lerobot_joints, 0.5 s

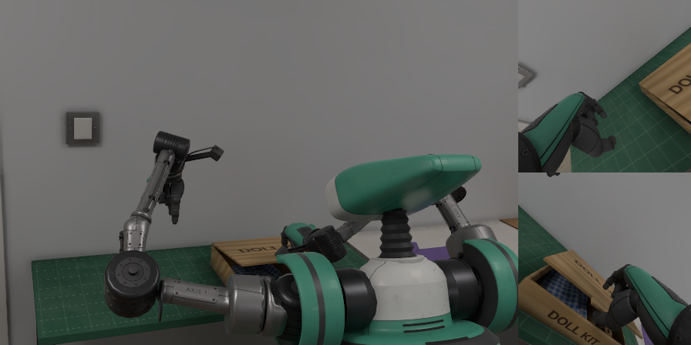R joints 144 7 -99 125 -127 102 -70, 469 77 894, 52 -10 -85, 85 9 52, 29, tips 15 16 124, 15 77 126, 6 43 74, -10 40 66, -21 39 60. L joints 132 79 -74 105 91 -89 25, 539 359 993, 0 -5 -100, -100 5 0, 24, tips 15 -20 124, 15 -74 125, 6 -43 74, -10 -40 66, -22 -39 59. Torso joints 76. Base. Camera -776 644 1502, 90 -34 -28, -33 -94 8
{"right_j1.pos": 143.8, "right_j2.pos": 6.7, "right_j3.pos": -98.9, "right_j4.pos": 125.5, "right_j5.pos": -126.8, "right_j6.pos": 102.1, "right_j7.pos": -69.6, "right_grip.pos": 30, "right_thumb_x.pos": 15.0, "right_thumb_y.pos": 16.2, "right_thumb_z.pos": 124.4, "right_index_x.pos": 15.2, "right_index_y.pos": 77.1, "right_index_z.pos": 125.5, "right_middle_x.pos": 6.2, "right_middle_y.pos": 43.5, "right_middle_z.pos": 74.4, "right_ring_x.pos": -9.9, "right_ring_y.pos": 40.2, "right_ring_z.pos": 66.1, "right_little_x.pos": -21.3, "right_little_y.pos": 38.9, "right_little_z.pos": 59.6, "left_j1.pos": 132.4, "left_j2.pos": 79.5, "left_j3.pos": -73.9, "left_j4.pos": 105.4, "left_j5.pos": 90.7, "left_j6.pos": -88.7, "left_j7.pos": 25.2, "left_grip.pos": 25, "left_thumb_x.pos": 15.0, "left_thumb_y.pos": -19.9, "left_thumb_z.pos": 124.2, "left_index_x.pos": 15.0, "left_index_y.pos": -73.7, "left_index_z.pos": 125.0, "left_middle_x.pos": 6.0, "left_middle_y.pos": -43.2, "left_middle_z.pos": 74.0, "left_ring_x.pos": -10.1, "left_ring_y.pos": -39.8, "left_ring_z.pos": 65.9, "left_little_x.pos": -21.7, "left_little_y.pos": -38.7, "left_little_z.pos": 59.1, "t1.pos": 75.7, "forward.pos": 0.0, "left.pos": 0.0, "turn_left.pos": 0.0}

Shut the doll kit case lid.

{"right_j1.pos": 140.9, "right_j2.pos": 4.5, "right_j3.pos": -103.5, "right_j4.pos": 127.0, "right_j5.pos": -130.5, "right_j6.pos": 101.8, "right_j7.pos": -65.0, "right_grip.pos": 29, "right_thumb_x.pos": 14.9, "right_thumb_y.pos": 17.2, "right_thumb_z.pos": 124.3, "right_index_x.pos": 15.2, "right_index_y.pos": 76.9, "right_index_z.pos": 125.5, "right_middle_x.pos": 6.2, "right_middle_y.pos": 43.5, "right_middle_z.pos": 75.0, "right_ring_x.pos": -9.9, "right_ring_y.pos": 40.2, "right_ring_z.pos": 65.4, "right_little_x.pos": -20.5, "right_little_y.pos": 38.9, "right_little_z.pos": 59.6, "left_j1.pos": 132.4, "left_j2.pos": 79.5, "left_j3.pos": -74.0, "left_j4.pos": 105.4, "left_j5.pos": 90.7, "left_j6.pos": -88.7, "left_j7.pos": 25.2, "left_grip.pos": 25, "left_thumb_x.pos": 15.0, "left_thumb_y.pos": -19.7, "left_thumb_z.pos": 124.2, "left_index_x.pos": 14.9, "left_index_y.pos": -73.0, "left_index_z.pos": 125.1, "left_middle_x.pos": 5.7, "left_middle_y.pos": -43.3, "left_middle_z.pos": 73.6, "left_ring_x.pos": -10.2, "left_ring_y.pos": -39.7, "left_ring_z.pos": 65.9, "left_little_x.pos": -21.4, "left_little_y.pos": -38.7, "left_little_z.pos": 59.2, "t1.pos": 75.7, "forward.pos": 0.0, "left.pos": -0.1, "turn_left.pos": 0.0}
